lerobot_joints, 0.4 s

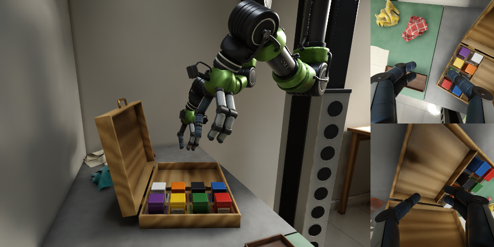R joints -44 8 81 -31 -83 -66, 463 98 144, 16 33 -93, -49 84 22, 45, tips 0 -32 145, 12 31 146, -12 31 147. L joints 36 -3 118 36 -103 77, 447 417 285, 28 27 -92, 33 -93 -17, 62, tips 0 40 146, 12 -39 146, -12 -39 146. Torso joints 832. Base. Camera 530 827 399, -8 -97 -22, -100 9 0
{"right_j1.pos": -44.3, "right_j2.pos": 8.5, "right_j3.pos": 81.0, "right_j4.pos": -31.0, "right_j5.pos": -83.1, "right_j6.pos": -65.8, "right_grip.pos": 36, "right_thumb_x.pos": 0.0, "right_thumb_y.pos": -31.9, "right_thumb_z.pos": 145.2, "right_index_x.pos": 11.5, "right_index_y.pos": 30.7, "right_index_z.pos": 146.4, "right_middle_x.pos": -11.5, "right_middle_y.pos": 30.6, "right_middle_z.pos": 146.5, "left_j1.pos": 35.7, "left_j2.pos": -3.2, "left_j3.pos": 117.6, "left_j4.pos": 35.5, "left_j5.pos": -103.3, "left_j6.pos": 76.7, "left_grip.pos": 49, "left_thumb_x.pos": 0.0, "left_thumb_y.pos": 40.0, "left_thumb_z.pos": 145.6, "left_index_x.pos": 11.5, "left_index_y.pos": -39.3, "left_index_z.pos": 146.2, "left_middle_x.pos": -11.5, "left_middle_y.pos": -39.1, "left_middle_z.pos": 146.4, "t1.pos": 832.3, "forward.pos": 0.0, "left.pos": 0.0, "turn_left.pos": 0.0}

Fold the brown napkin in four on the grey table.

{"right_j1.pos": -37.2, "right_j2.pos": 6.6, "right_j3.pos": 82.3, "right_j4.pos": -25.5, "right_j5.pos": -83.9, "right_j6.pos": -52.2, "right_grip.pos": 36, "right_thumb_x.pos": 0.0, "right_thumb_y.pos": -32.1, "right_thumb_z.pos": 145.0, "right_index_x.pos": 11.5, "right_index_y.pos": 30.2, "right_index_z.pos": 146.2, "right_middle_x.pos": -11.5, "right_middle_y.pos": 30.0, "right_middle_z.pos": 146.4, "left_j1.pos": 28.6, "left_j2.pos": -7.0, "left_j3.pos": 117.2, "left_j4.pos": 30.5, "left_j5.pos": -101.1, "left_j6.pos": 58.5, "left_grip.pos": 45, "left_thumb_x.pos": 0.0, "left_thumb_y.pos": 35.4, "left_thumb_z.pos": 145.2, "left_index_x.pos": 11.5, "left_index_y.pos": -36.2, "left_index_z.pos": 146.2, "left_middle_x.pos": -11.5, "left_middle_y.pos": -35.8, "left_middle_z.pos": 146.4, "t1.pos": 832.3, "forward.pos": 0.0, "left.pos": 0.0, "turn_left.pos": 0.0}
